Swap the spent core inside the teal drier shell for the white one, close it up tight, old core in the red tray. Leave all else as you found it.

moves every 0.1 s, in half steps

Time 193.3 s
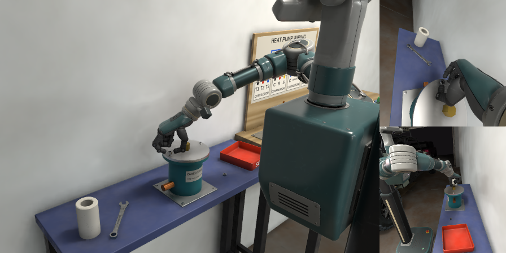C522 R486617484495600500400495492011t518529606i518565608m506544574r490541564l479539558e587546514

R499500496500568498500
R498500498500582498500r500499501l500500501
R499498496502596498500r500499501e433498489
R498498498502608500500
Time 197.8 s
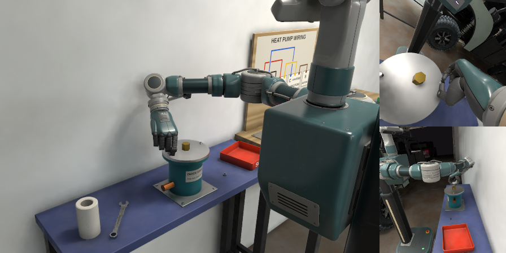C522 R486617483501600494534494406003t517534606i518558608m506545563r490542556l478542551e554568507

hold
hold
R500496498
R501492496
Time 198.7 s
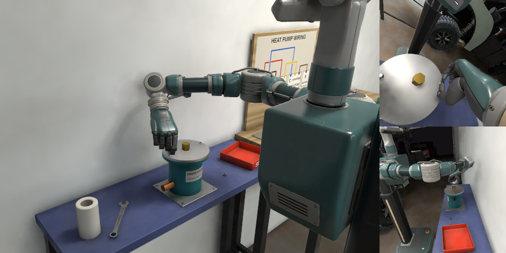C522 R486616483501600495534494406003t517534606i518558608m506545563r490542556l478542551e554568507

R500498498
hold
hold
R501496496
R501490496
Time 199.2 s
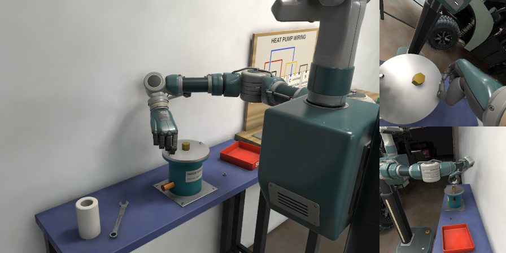C522 R486616483501600495534494406003t517534606i518558608m506545563r490542556l478542551e554568507

R499478494500504500500
R497468494500510500500
R495470491500520500500
R495480489500528500500
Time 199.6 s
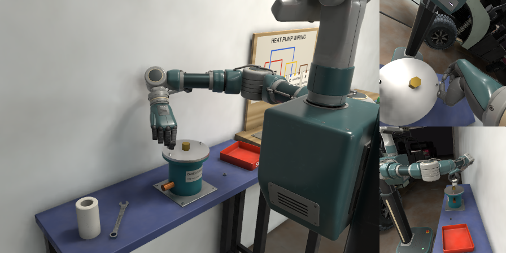C522 R486611482501600494528494404003t517534606i518558608m506545563r490542556l478542551e556566507

R494492487500534500500e523494513
R494498485500538500500e527496513
R492502483500540500500e528500514
R492504483500540500500e531504512
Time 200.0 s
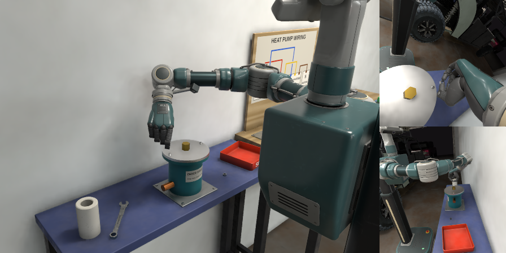C522 R484610480500600494503494400003t517534606i518558608m506545563r490542556l478542551e561565510

R492504485500540500500e531502512
R492502483500540500500e531500512
R494502483500540500500e531496510
R492502483502540500500
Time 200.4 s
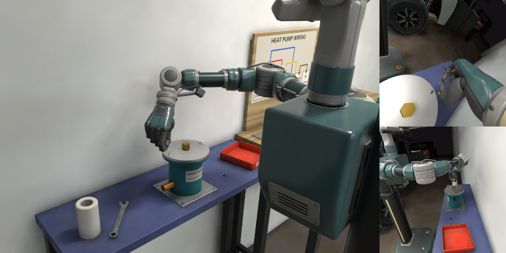C522 R483611477499600494475494403003t517534606i518558608m506545563r490542556l478542551e567564512

R492502485502540500500
R492500485500540500500
R494504485500540500500
R492504483500540502500
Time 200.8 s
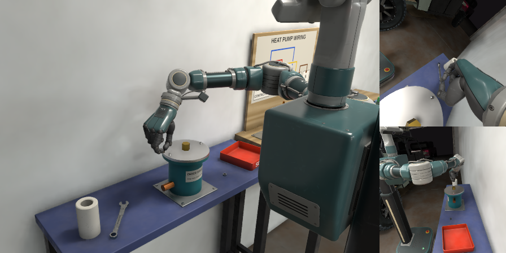C522 R481611474498600495449495414003t517534606i518558608m506545563r490542556l478542551e572563514

R492502483500540502500e522482505
R492502483500540500500e514472502
R492500485500540500500
R492502483500540500500
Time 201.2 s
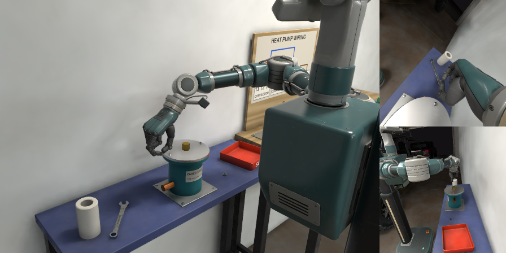C522 R480612472496600496427495431003t517534606i518558608m506545563r490542556l478542551e576558514

R492500483500540500500
R492502483500540500500
R492502483500540500500
R492502483500540500500e489452489
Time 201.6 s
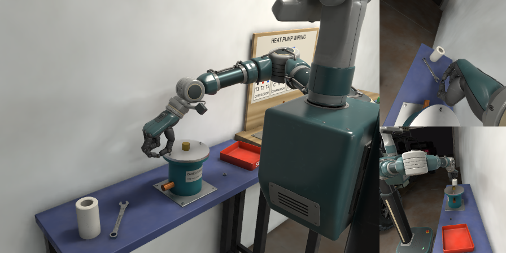C522 R478613469495600497411495454003t517534606i518557608m506545563r490542556l478542551e576551513

R492502481500540500500
R492502481500540500500
R492502481500540498500
R492502483500540498500
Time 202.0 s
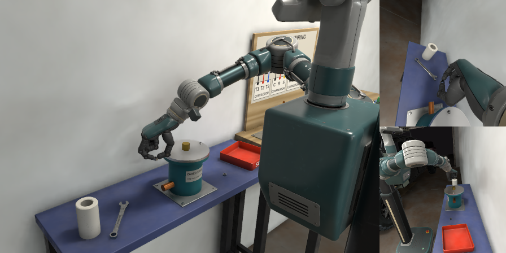C522 R477613466495600499402495480003t517534606i518557608m506545563r490542556l478542551e572543511

R492502483500542498500
R492502485500542500500
R490502483502540500500
R490504483502540500500
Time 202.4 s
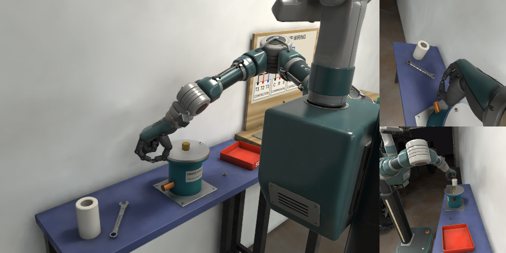C522 R475614464495600500400495508003t517534606i518557608m506545563r490542556l478542551e567543509

R492504481500540498500e458498483
R492506483500542500500e454500480
R492512485500540500500e454502480
R492526485500538500500
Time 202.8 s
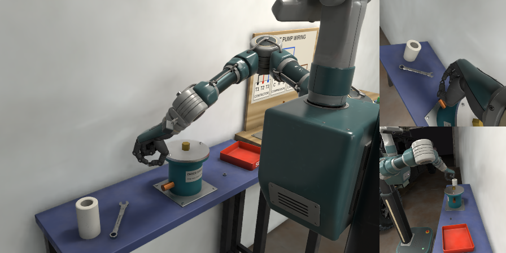C522 R473615460495600502407495535003t517534606i518557608m506545563r490542556l478542551e558543505

R494550487500532498500
R496572487502528498500
R499582490502520498500e461552489
R499582492e469550490
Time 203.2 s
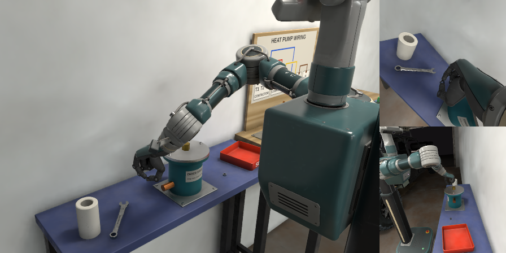C522 R472628459496600503415495553003t517534606i518557608m506545563r490542556l478542551e548551502

R501578496500504500500e477548491
R502576496e488554498
R502574496e496576503
R502572496e502578502
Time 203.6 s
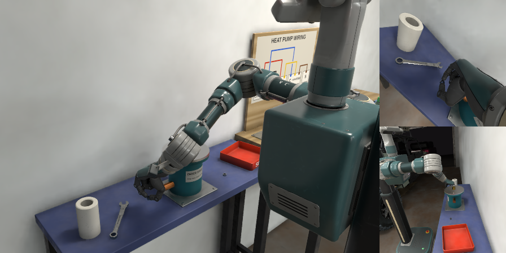C522 R472643458496600503416495555003t517534606i518557608m506545563r490542556l478542551e545563501

R500564498e502564500
R500552498e501554496
R501530496e506538501
R502512498
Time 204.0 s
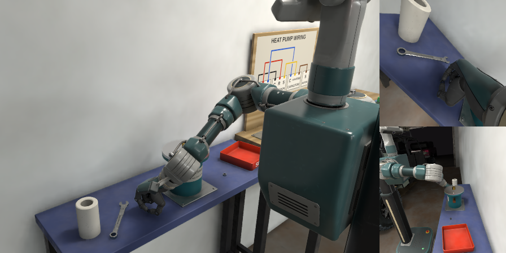C522 R472654458496600502416496555003t517534606i518557608m506545563r490542556l478542551e546574501

hold
R500500498
hold
R498502498
R500506498
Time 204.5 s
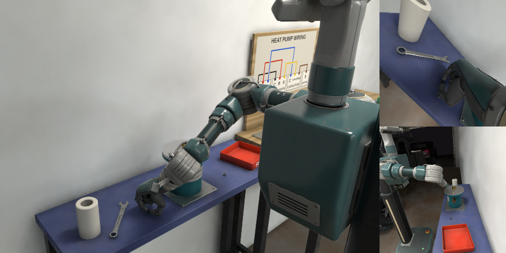C522 R472654458496600502417495555003t517534606i518557608m506545563r490542556l478542551e546575501

R500510500
R500512498
R500512498
R500498498
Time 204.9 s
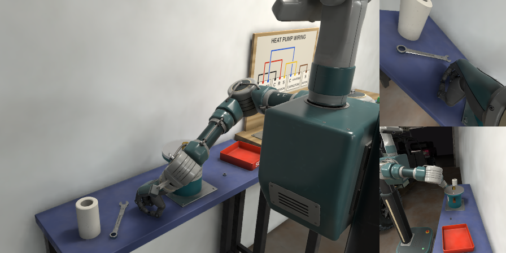C522 R472656459496600502417495555003t517534606i518558608m506545563r490542556l478542551e546576501

hold
hold
hold
R501500496
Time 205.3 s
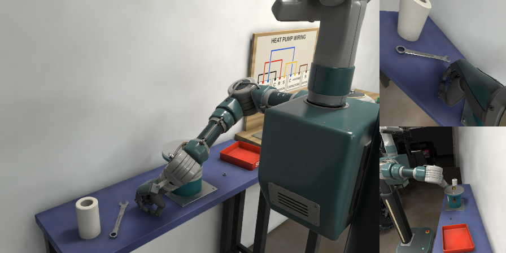C522 R472655459496600502417495555003t517534606i518558608m506545563r490542556l478542551e547575501

hold
Rt500502499i501496498
Rt500501500i500499500
Rt500499500i500501500
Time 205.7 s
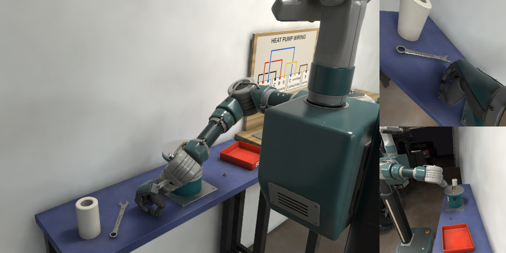C522 R472655459496600502417495555003t517534606i518558608m506545563r490542556l478542551e546576501

Rt500498500i500502500
Rt500497501i500503500
Rt500494501i499507500m500499503r500499502l500499502
Rt499490500i498511499m500499506r500499504l500499503
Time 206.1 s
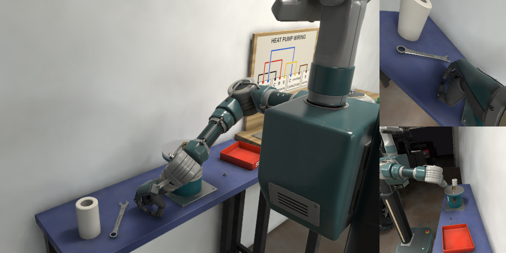C522 R472655459496600502416495555011t517528607i518563608m506544565r490542557l478541552e546576501

Rt499489499i498512499m500500506l501497504
Rt499494500m500500506r500499506l501499505
Rt500498500m500500505
Rm500499504r500499505l501500503
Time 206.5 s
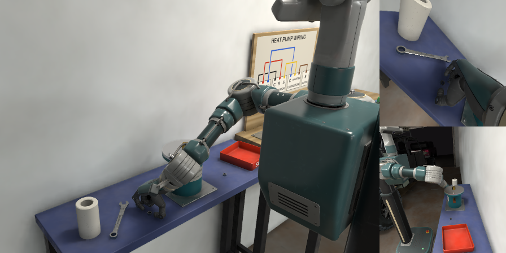C522 R472655459496600502416495555023t516520607i516573607m506544572r490540564l478539557e546576501

Rr500500502l500500502
R500498498m500500501r500500501
Rr500500501l500500501
R500490498
R500472498
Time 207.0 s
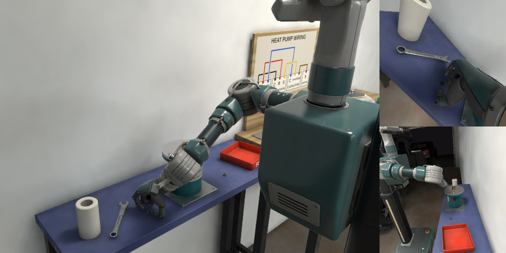C522 R472655459496600502416495555023t517520607i516573607m506543574r490540566l478539559e547575501

R498448498
R498424498e501450504
R498406500e507436509
R501394504
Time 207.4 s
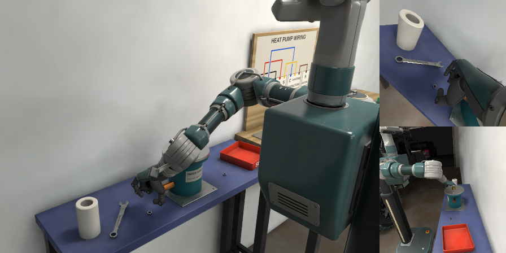C522 R472641459496600503416495555023t517520607i516573607m506544574r490540566l478539560e548566503

R509394511500498500500
R519398523500494498500e548436522
R531408540500490498500e567436527
R541422556498488498500e590448534
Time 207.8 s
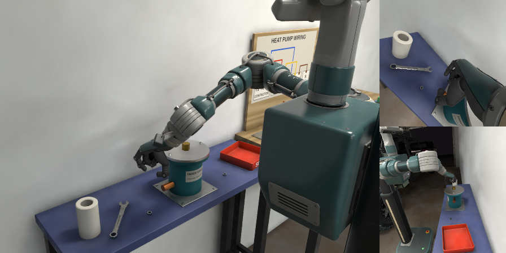C522 R475621464496600503414495552023t517520607i516573607m506544574r490540566l478539560e557553507

R552440567498486498500e606466536
R559458576498484498500e617480533
R562470581498482498500e620490525
R562476581499482496500e621498519
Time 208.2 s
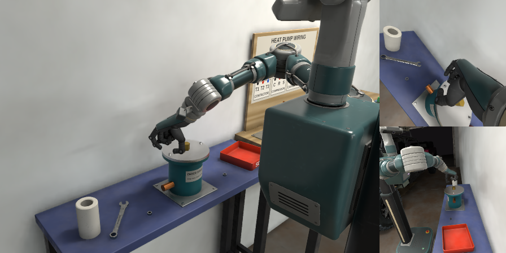C522 R487611479498600501409497542023t517520607i516573607m506544574r490540566l478539560e579548513

R559480574499482496500e610502510
R548484563498484498500e590504503
R538494549500488498500
R526504534500492498500
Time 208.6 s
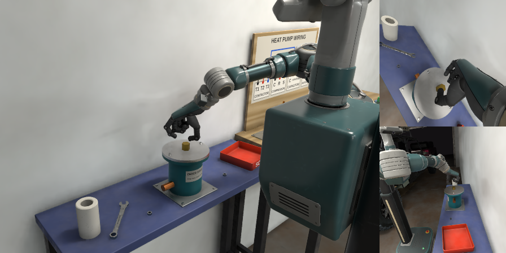C522 R497608492499600500405499532023t517520607i516573607m506544574r490540566l478539560e598549515

R516512518
hold
hold
hold
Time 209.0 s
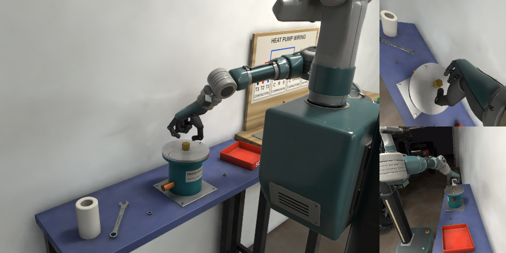C522 R499610495500600500405500530023t517520607i516573607m506544574r490540566l478539560e601550515

R500500498
R500500498
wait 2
R501512496
R501524496
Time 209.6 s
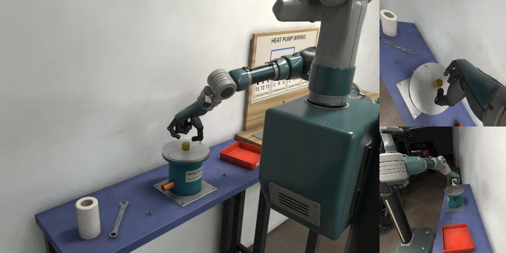C522 R499612495500600500405500530023t517520607i516573607m506544574r490540566l478539560e601550515

R501532494
R501528496
R501518496
hold
